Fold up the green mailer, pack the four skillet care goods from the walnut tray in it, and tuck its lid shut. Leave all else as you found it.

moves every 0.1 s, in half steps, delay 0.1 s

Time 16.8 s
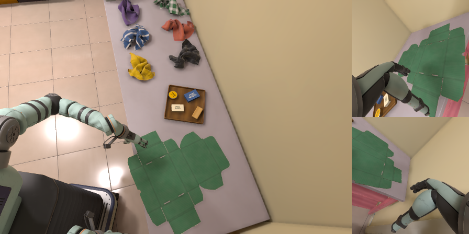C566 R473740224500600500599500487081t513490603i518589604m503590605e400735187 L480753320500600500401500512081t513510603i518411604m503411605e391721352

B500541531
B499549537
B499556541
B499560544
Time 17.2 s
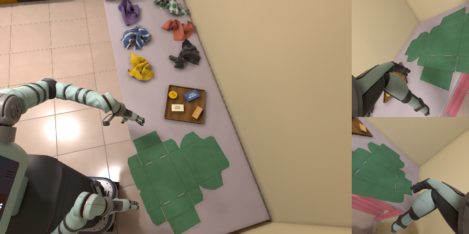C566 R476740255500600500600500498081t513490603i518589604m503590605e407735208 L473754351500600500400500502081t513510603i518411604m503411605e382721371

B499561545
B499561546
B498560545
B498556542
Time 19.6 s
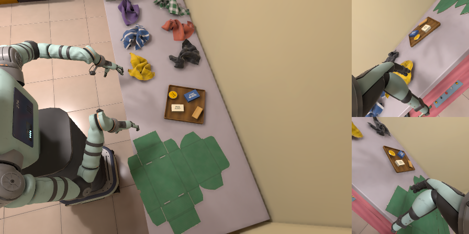C566 R468756337500600499597500525081t513490603i518589604m503590605e428744266 L440771428500600500403500475081t513510603i518411604m503411605e344729429

R498536496e525530489 L498534496500500500500e501530510
R498536498e529528491 L498534496e501528510
R498536496e531526489 L500534496e501528512
R498534498e527528493 L498534498e503526512
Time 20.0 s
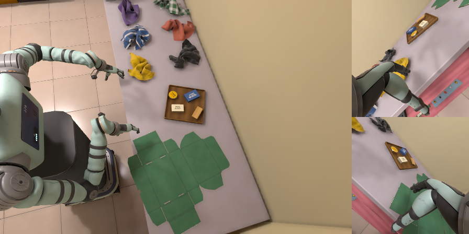C566 R468765336500600500597500525081t513490603i518589604m503590605e434751264 L439779428500600500403499475081t513510603i518411604m503411605e344736431

R498528498e524530499 L498528500e500520516
R498516498e516530504 L498516498e502512518
Le503500512
hold
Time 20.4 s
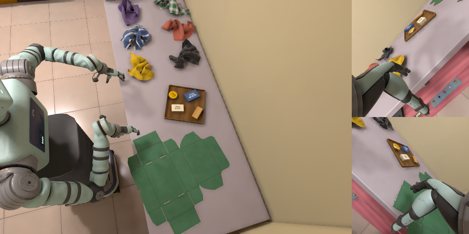C566 R468771336500600500597500525081t513490603i518589604m503590605e439758263 L440785428499600500403499475081t513510603i518411604m503411605e344740435

hold
L498498498
hold
Li500499500
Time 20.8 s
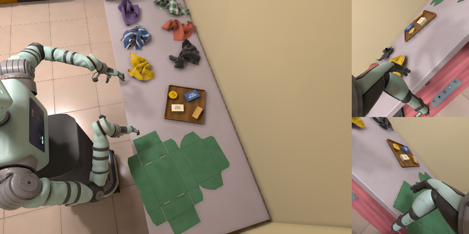C566 R468770336500600500597500525081t513490603i518589604m503590605e439758263 L439785428500600500403500475081t513510603i518411604m503411605e344740436

R500498498 Lt500504499i500495498m500498499
Lt499511495i500488494m500491496
Lt500516490i500483489m500486491
Lt500516488i500484488m500485489
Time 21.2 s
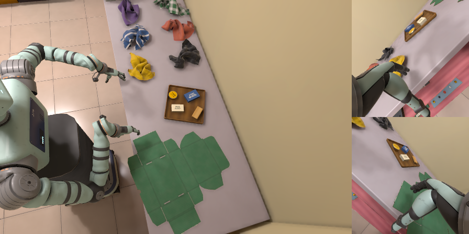C566 R468770336500600500597500525081t513490603i518589604m503590605e439758263 L440785428500600500403499475081t512517601i518404601m503405603e344740436

Lt499511491i500491492
Lt498506494i500495494m500492493
Lt500503497i500497496m500495496
Lm500497498
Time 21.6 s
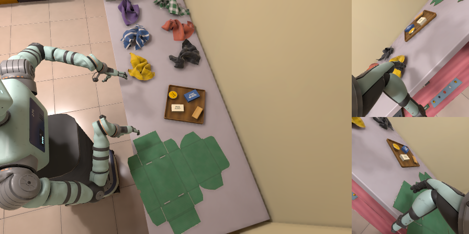C566 R468770336500600500597500525081t513490603i518589604m503590605e439758263 L440785428500600500403499475081t511531590i518392592m503391592e344740436

Ri500501500
Rt500496499i500505498m500502499 Lt501500500
Rt500489494i500512493m500509495
Rt499484490i500516490m500513492
Rt499484489i500516488m500517488
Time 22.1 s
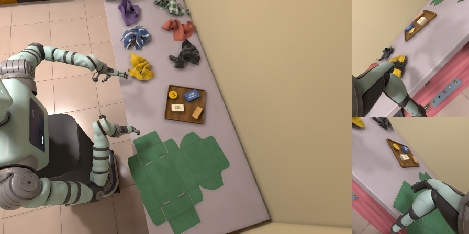C566 R468770336500600500597500525081t512485602i518594602m503593604e439758263 L440785428500600500403500475081t513531589i518390590m503389591e344740436

Rt499489491i500512490m500513490
hold
Ri500503496
hold
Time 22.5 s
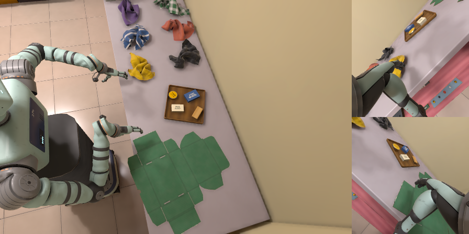C566 R468771336500600500597500525081t511470590i518609591m503609592e439758263 L440785428500600500403499475081t513531589i518390590m503389591e344740436

R503498494500498500500t501500499 L499496490500502498500t500497503i500503503m500504503
R512502485498492498500 L501496468501506494500t500491507i500509507m500509507
R523504476498484496500 L502494442499508492500t500489509i500511509m500512509
R536508466497476494500 L505492418499512490500t500491506i500512508m500512508
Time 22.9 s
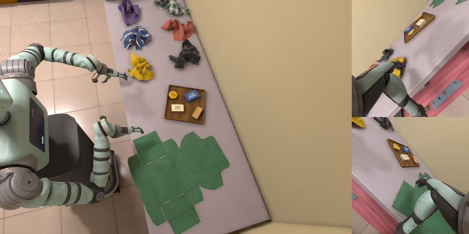C566 R470771335501600499596500528081t512469589i518610589m503610591e440757261 L440785425502600500403502477081t513528592i518394593m503393594e344741435

R545510458497472494500 L506490402499516486500t500494504i500512508m500512508
R549510457497470494500 L507490396498516484500t500496502i500512506m500512505
R549510455497468494500 L507492396497516486500t500496502i500513504m500512503
R551510455497468492500 L507492398497516486500t500495503i500512502m500511501
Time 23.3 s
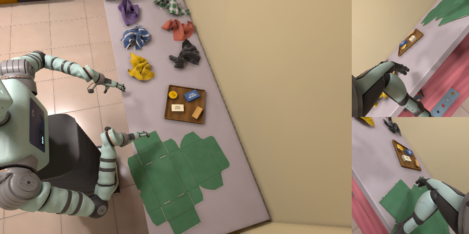C566 R479774327506600497588497547081t512469589i518610589m503610591e447750246 L442783405511599498401511487081t513518599i518408603m503408604e344749428

R551512455497468492500 L505490398498518484500t500493504i500508501m500511501
R549512455495468493500 L505490398498518484500t500493503i500509500m500513500
R549512455495468493500 L507492396497516486500t500489502i500513500m500512500
R549512457497468494500 L507492398497516486500t500487502i500513500m500512500
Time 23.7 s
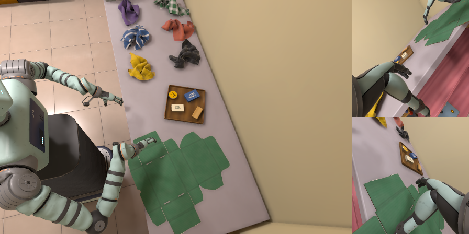C566 R491777317512599495573494568081t512469589i518610589m503610591e449742232 L444782382523597495403523499076t513512603i518422605m503423605e347758418

R549512457497468492500 L507492398497518486500t500488501i500506500m500505500
R549512455495468491500 L507492398497518486500t500491500i500505500m500505500
R549512455495468491500 L506492400497516486500t500494499m500503500
R551510457497466492500 L506492400498516484500t500492499i500503500e523522454
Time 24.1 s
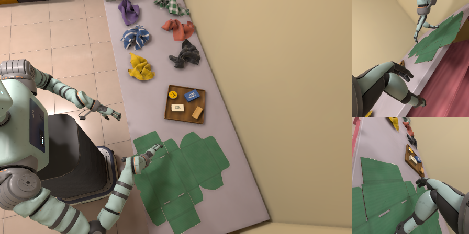C566 R503780307519598495554493584081t512469589i518610589m503610591e450734224 L446781359532594490406533511051t513497605i518433605m504433605e351766406

R549510457495466493500 L506492400498518484500t500491499
R549510457495468491500 L506492400497518486500t500499500i500502500m500501500
R551510457495468491500 L506492402497516486500t500490499i500508499m500505499
R551510455495468491500 L506492402495516485500t500497500i500500501m500501500
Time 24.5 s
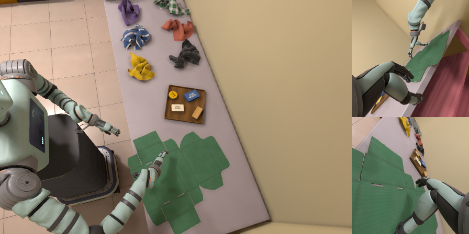C566 R514783298525597498531494595081t512469589i518610589m503610591e452727221 L448779336541590485413544522040t513489604i518436605m504436605e356771394

R549510457495468491500 L506492402497518486500t500491499i500504499m500502499e534510459
R544512460495470491500 L506494404497518486500t500500501i500496500m500498500e538506462
R540510464495472493500 L505494410497516486500t500501500e534504461
R533506471497476494500 L504494428497512488500
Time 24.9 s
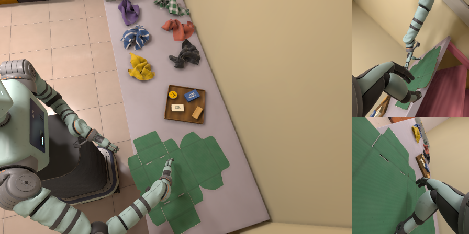C566 R526786288531595501508496600081t512469589i518610589m503610591e455728225 L451778314549584478422554532031t513483604i518440605m504438605e363774384

R522502482496484496500 L501496450497510492500t500501500
R509498493 L499496476
R500496500498498498500
hold
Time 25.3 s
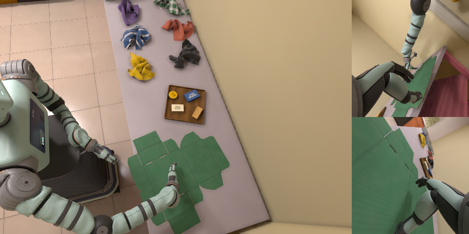C566 R532788283533594504495498600081t512469589i518610589m503610591e457729230 L452777302553581473428559537036t513485604i518436605m504437605e367774378

hold
hold
L500498502
R496494502 L498498504
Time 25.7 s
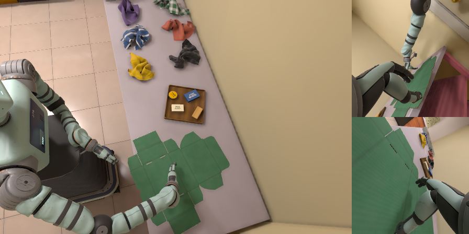C566 R532788283534594503494498600081t512469589i518610589m503610591e457729230 L452777302552581473428559537036t513485604i518436605m504437605e367774378

L498496504
hold
hold
R496520500
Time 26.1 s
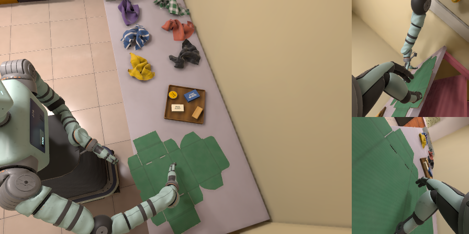C566 R532787283534594503494498600081t512469589i518610589m503610591e457729230 L452777302552581473428559537036t513485604i518436605m504437605e367774378

R494544497
R496546500498500500500
R498534502
R498518502
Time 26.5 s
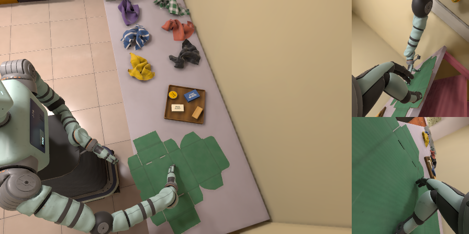C566 R531796283534594503494499600081t512469589i518610589m503610591e456732233 L452777302552581473428559537036t513485604i518436605m504437605e367774378

R496508500t501500501
Rt502500501i502498502
Rt503500501
R496506502500502502500t504500501i503497503
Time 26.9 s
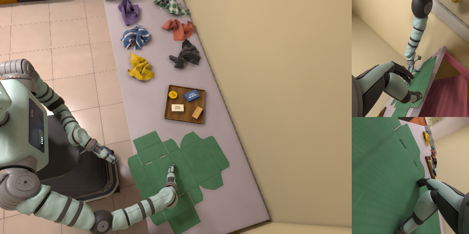C566 R531797283534594503495499600081t511469588i516612588m503610591e456733234 L451777302553581473428559537036t513485604i518436605m504437605e367774378

R483506508501504506500
R468506519503508514500i503497503
R453506527502512522500t506500501
R442506532501514526500t507500501i503497503
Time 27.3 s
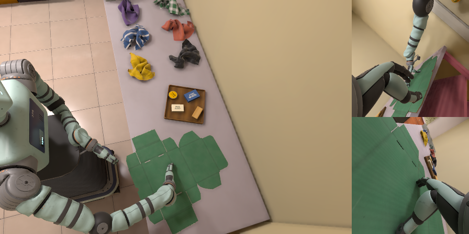C566 R527797285527596502500498600081t509469589i517611589m503610591e455733233 L452777302552581473428559537036t513485604i518436605m504437605e367774378

R436506536503516528500
R436508536503516530500t507500501
R445508530501514526500t507501501i502497502
R458508522502512520500e499496494
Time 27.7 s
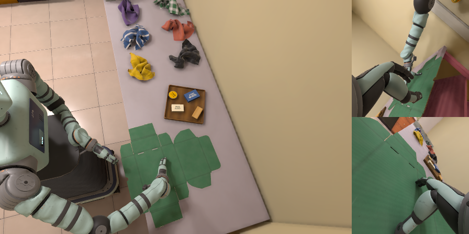C566 R514796293507600500512499599081t512468589i518610590m503612590e455732229 L451777302553581473428559537036t513485604i518436605m504437605e367774378

R475508511t505501500
R487508505t504501501
R494508501500500502500t502501501i500498501m501498502
hold
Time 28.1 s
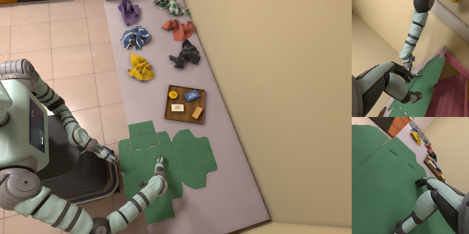C566 R510797295501600501516498599081t516468588i519610590m503612589e455731228 L452777302552581473428559537036t513485604i518436605m504437605e367774378

R492508499t500501502m501497503 L496502502
R478508498 L487522507
R462508494t500501502m501496503 L481546510
R455508491t500501501i499499500 L475560511
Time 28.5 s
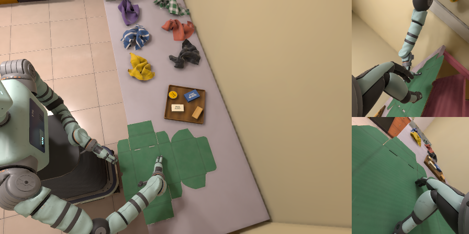C566 R507796295500600501516499599081t514468589i519609590m503613590e454730227 L450781303553581473428559537036t513485604i518436605m504437605e365774379

R456510493t500501501m501495503 L473564511
R470514495500498502500 L487550513e479498510
R486516497m501494503 L505534513e501500510
Ri500500501m502494504 L525518513e521500508
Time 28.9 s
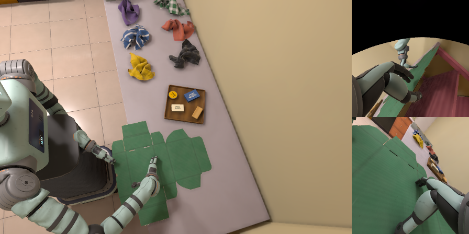C566 R501797294501600501515499599081t512469589i518609590m503613590e451730222 L446793305553581473428559537036t513485604i518436605m504437605e358774381

R496516498 L541502514
Rm502493505 L537488512
L525478507502500502500
Rt502502502i499500500m502492505 L518458504504498504500
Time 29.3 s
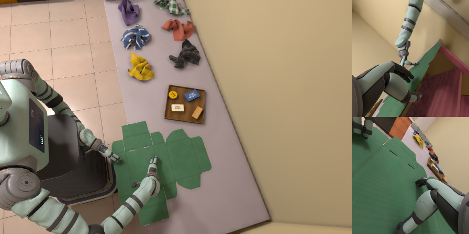C566 R501797294501600502515498599081t513468588i518610590m503613589e451730222 L453793308552581473428559537036t513486605i518436605m504437605e364773383

L518442504503498506500
Rm503491505 L530438505505496511500
L541442508506492515500t497494499
Rm503490506 L555454512506488515500t497492499e561492476
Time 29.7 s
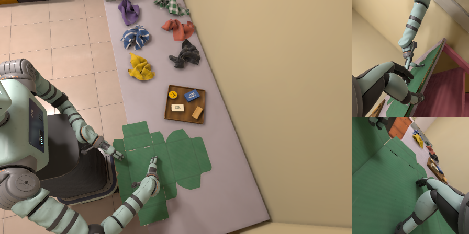C566 R501797294501600501515499599081t513468588i517610590m502613590e451730222 L458782309548585477423553536041t515490605i518436605m504437605e371773383

Rt502502503i501500500 L567470515506486515500t497491499e562490468
Rm504490506 L573488518507484513500t496491499e554488465
Rm504489506 L574506520505482511500t496491499e556484482
L566522519503484506500t496491499e552482501
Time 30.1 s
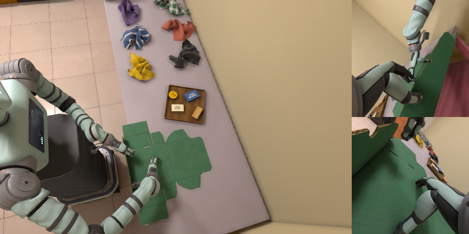C566 R501796294501600502516498599081t513468589i518610590m502613590e451730222 L472778313540590486414543529038t513487604i518436605m504437605e384771377

L553528516502488502500e536486504
Rm504488506 L531516509
L508504505500498498500
L479494510499500492500t498492500
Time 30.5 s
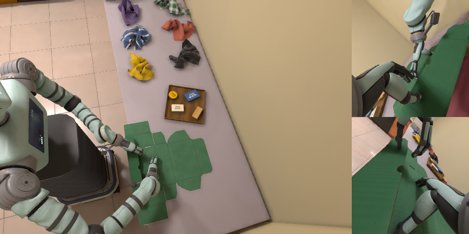C566 R501796294501600502516498599081t512469589i518610590m502612590e451730222 L480782315539592489412540524036t512486604i518436605m504437605e392768377

R494518497m505488506 L454486515495500485500
L437488522496500481500t498496500
L431494527496500479500t499500500
L430508533494500477500t500502500
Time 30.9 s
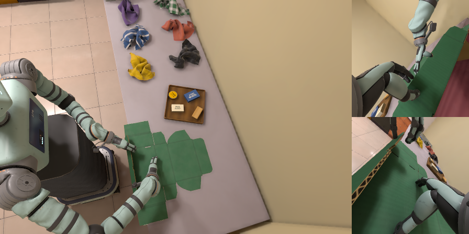C566 R501796294501600502516498599081t513468589i518610590m504611590e451730222 L470779319549587487416550522029t511478604i518436605m504437605e382771381

Rm504488507 L436522537494502479500t500503500e414504551
Rt501503503 L453530541496502483500t501505500e432496549
L476530540497502488500
L496524534499506494500t501503500
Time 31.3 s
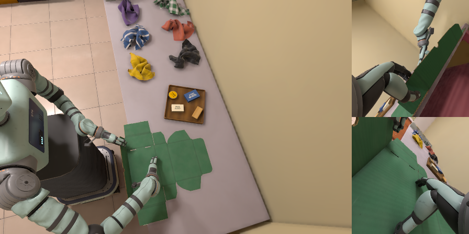C566 R501796294501600502516498599081t513469589i518610590m504611590e451730222 L458784327560578484425562521033t511482604i518436605m504437605e364772391

L511514525500510500500t501502500
L531500515502516504500
L550490507503526508500
L557488498507536513500
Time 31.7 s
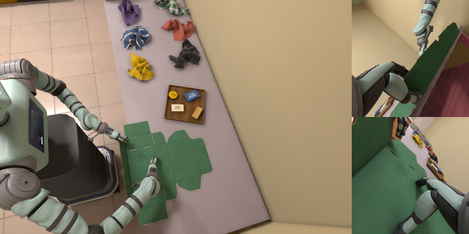C566 R501796294501600502516498599081t513469589i518610590m504611591e451730222 L463786332558578478427562529036t512485604i518436605m504437605e367769400

L555488490510544517500
Rt501503503m503488507 L550490479514548522500
L543492470518550522500
Rm502488506 L534492459520552522500t500498500
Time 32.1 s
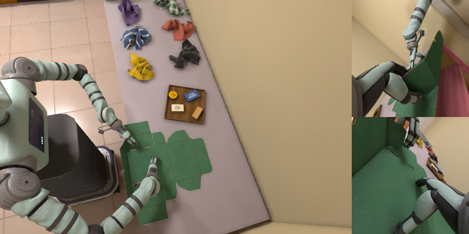C566 R501796294501600502516498599081t513469589i518610590m504611591e451730221 L473785328538587469434549557037t513486604i518436605m504437605e398752415

Rt500503503 L527492451524550523500
L518492442528548521500
L509494437530546519500t500497500
L499498436531538515500
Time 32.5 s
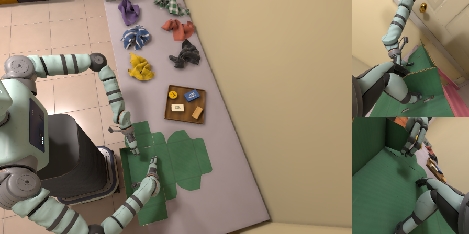C566 R501796294501600502516498599081t513468589i518610590m504611591e451730221 L477785317513596476456527585037t512486604i518436605m504437605e431715406

L489502436529528511500
L476508441525520509500e506434350
Rm501488506 L471510451519514506500t501498500
L481506474510508503500
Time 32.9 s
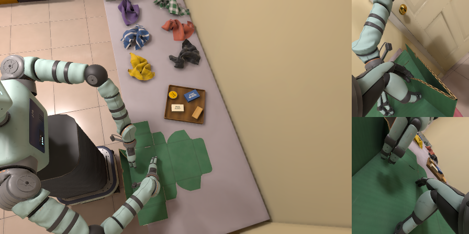C566 R501796294501600502516498599081t513468589i518610590m504611591e451730221 L474786304502600494472506596035t512485604i518436605m504437605e441689370

Rt499503503 L493500493
hold
Lt502500500
hold
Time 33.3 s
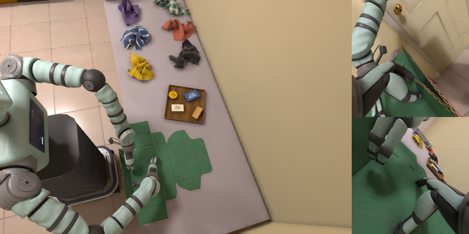C566 R501796294501600502516498599081t513469589i518610590m504611591e451730221 L472787302501600497474504597034t512484604i518436605m504437605e441687363

hold
L500500498
Rt499504504
Rm501487507 L500498498t501500500
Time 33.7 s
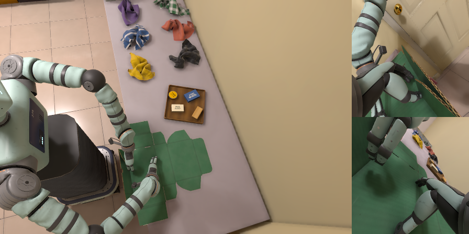C566 R501796294501600502516498599081t513469589i518610590m504611591e451730221 L472787301501600497474504597035t513484604i518436605m504437605e441687362

hold
Lt500501500
hold
L509492511496496500500
L527480527492492497500
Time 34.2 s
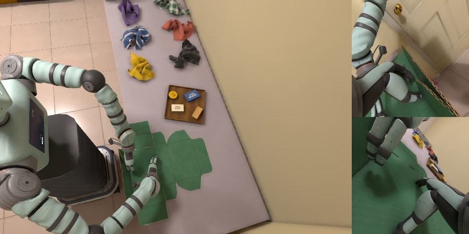C566 R501796294501600502516498599081t513469589i518610590m504611591e451730221 L472787301501600497474504597036t513485604i518436605m504437605e440687362

L544470545486488495500
L556466560481484492500
R494512497506500501500t500504504 L559470571475478489500
R494500495520498498500 L554482580471474485500
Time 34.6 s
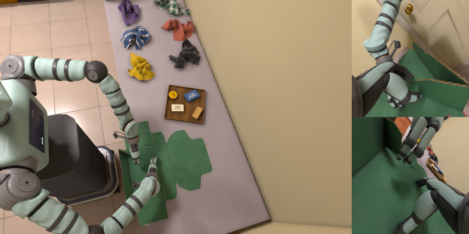C566 R501796294501600502516498599081t513469589i518610590m504611591e451730221 L481781310506599487466514593036t513485604i518436605m504437605e441689377

R494486495522498498500 L549492590470470481500
R494476497514500497500m499503498 L546496595468468479500
R490474499508510499500m499510495 L546500599468466477500
R479480504506528499500t500501500m499511495 L544502601468464477500
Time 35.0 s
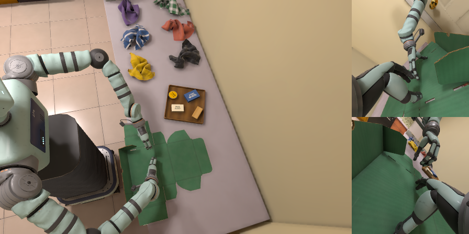C566 R501793294502599513515487598081t513471591i518610590m504600597e448731218 L494779328523592468451539578036t513485604i518436605m504437605e432709407

R469486507504544496500t500497497m500507496 L537502592470468479500
R461486508506552497500m500503498 L528500573476474481500
R459486512506554499500 L519500546485482486500
R465488512506552499500t500499499 L508502519493492493500
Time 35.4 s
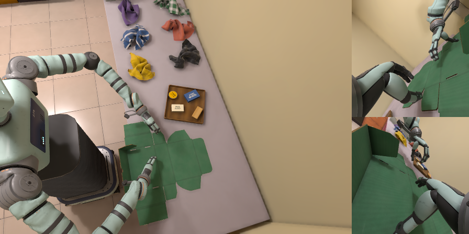C566 R495790295508599515543483589081t513470590i518610590m504610591e443727210 L503779348545579458443561555036t513485604i518436605m504437605e417730419

R475496507504544496500 L502500502
R484510502502530496500
R492520501502518498500
R496522502
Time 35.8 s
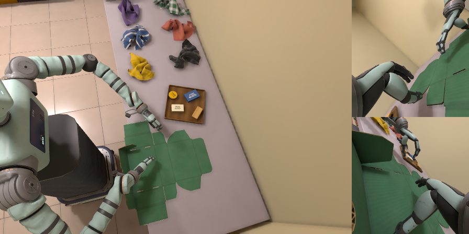C566 R490790297514598515569480570081t513469589i518610590m504611591e432741210 L505779350548577458443564551036t513485604i518436605m504437605e415733418

R498520502
R498520500
R498518500
R498510500500500498500
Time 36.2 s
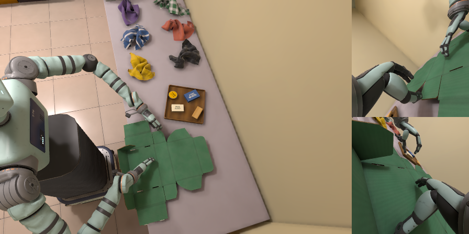C566 R490794297514598515571480567081t513469589i518610590m504611591e430744212 L505779350548577458443564551036t513485604i518436605m504437605e415733418

hold
hold
Rt501500501
Le506490501
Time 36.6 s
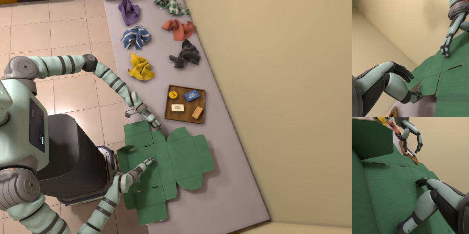C566 R489795297514598514571480567081t512468588i518610590m504611590e430745212 L505779350549576458443564551036t513485604i518436605m504437605e415733418

Le512482501
Rt500501501m500499501 Le514478501
Rt499501501 L498498500e516474502
Rt500501501 L498500500e520470498
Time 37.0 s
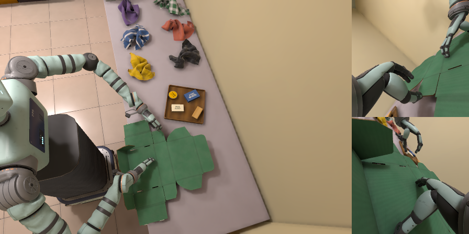C566 R489795297514598513571481568081t513468589i518610590m504611590e430745212 L505779350549576457443565551036t513485604i518436605m504437605e417730418

Rt501501501 L500518500e519482490
L500538500502500502500e514502479
L503538494
Rm500498501 L504524484502500502500
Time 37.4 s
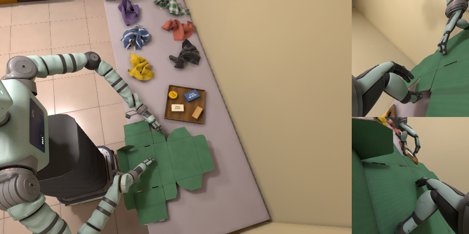C566 R489795297514598513571481568081t513468588i518610590m504611591e430745212 L505784350548577458442564551036t513485604i518436605m504437605e420727416

L505512470
L508500461
Rt501501502 L506488466
L500478480502500502500
